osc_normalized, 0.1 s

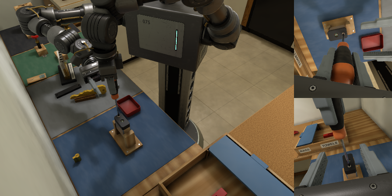R 479 -44 1136, 48 84 -26, 87 -49 0, 60. L 506 3 1191, 1 0 -100, -80 -61 -1, 29. Base. Camera 920 370 1689, -60 -35 -72, -46 89 -4

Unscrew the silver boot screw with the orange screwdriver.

[0.000, 0.000, 0.000, 0.000, 0.000, 0.000, -0.08, 0.003, 0.005, 0.000, -0.008, 0.007, 0.353, 1.00, 0.000, 0.000, 0.000]
